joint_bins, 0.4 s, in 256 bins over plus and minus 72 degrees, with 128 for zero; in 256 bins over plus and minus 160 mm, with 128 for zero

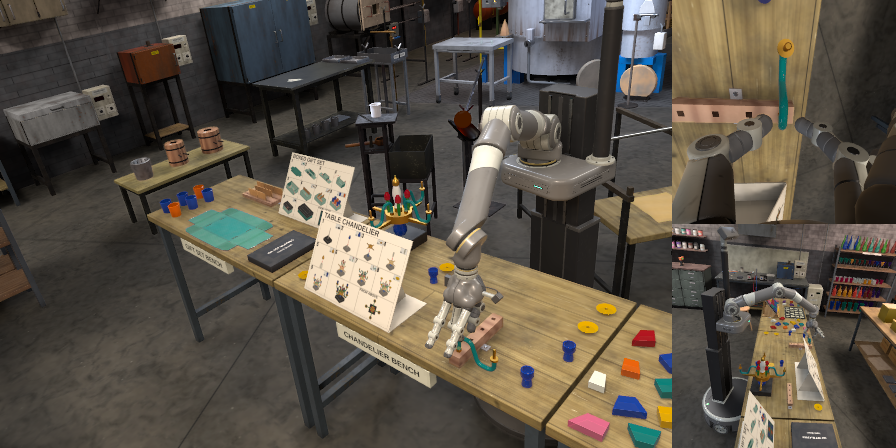R joints -23 62 7 62 -25 61 2, 713 321 984, 7 2 -100, 97 22 7, 27, tips 0 -27 176, 30 124 157, 0 24 178, -30 123 159. Torso joints 915. Base. Camera 1508 1206 1958, -40 -79 -46, -85 51 -14

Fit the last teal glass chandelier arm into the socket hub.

128 132 128 127 129 125 129 28 128 128 129 128 128 127 128 128 128 128 129 127 128 128 128 128
